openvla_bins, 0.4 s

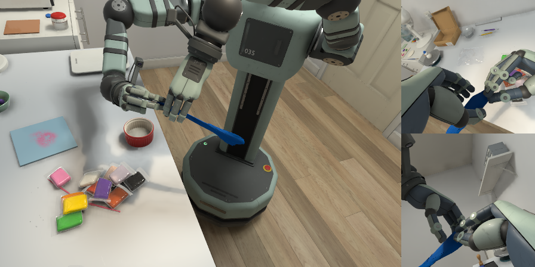R -84 -64 560, 93 31 -22, -26 11 -96, 0, tips 15 32 105, 20 42 105, 4 40 106, -8 36 46. L -55 -57 548, -30 52 80, 29 -75 60, 30, tips 12 -18 104, 18 -61 105, 3 -61 105, -10 -61 102. Camera 623, 11 -70 -70

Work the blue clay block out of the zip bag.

128 128 128 128 128 128 0 128 128 128 128 128 128 128 128 128 128 128 128 126 129 130 129 125 124 88 128 126 128 128 130 128 128 130 128 128 130 128
